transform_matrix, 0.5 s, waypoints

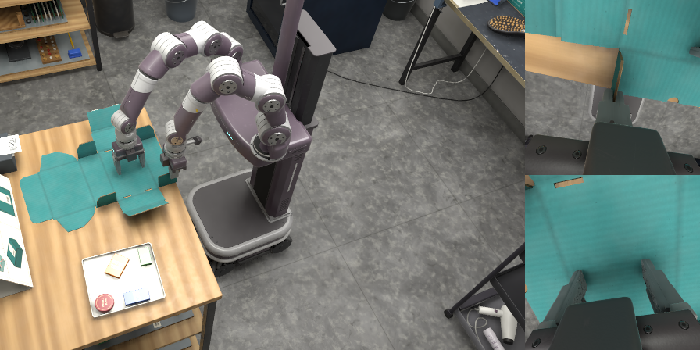R 492 -9 816, 0 8 -100, 100 1 0, 76. L 373 103 857, 4 0 -100, -1 -100 0, 2. Base. Camera 768 1115 2400, -36 -47 -81, -88 45 13
right matrix: -0.006 1.000 0.000 0.492 0.996 0.006 0.084 -0.009 0.084 0.001 -0.996 0.816; gripper: 0.076
left matrix: 0.999 -0.007 0.037 0.373 -0.006 -1.000 -0.004 0.103 0.037 0.004 -0.999 0.857; gripper: 0.002
base: 0.000 0.000 0.000

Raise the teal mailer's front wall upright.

right matrix: -0.006 1.000 0.001 0.492 0.996 0.006 0.089 -0.010 0.089 0.001 -0.996 0.807
left matrix: 0.999 -0.006 0.053 0.389 -0.006 -1.000 -0.004 0.103 0.053 0.004 -0.999 0.870; gripper: 0.004
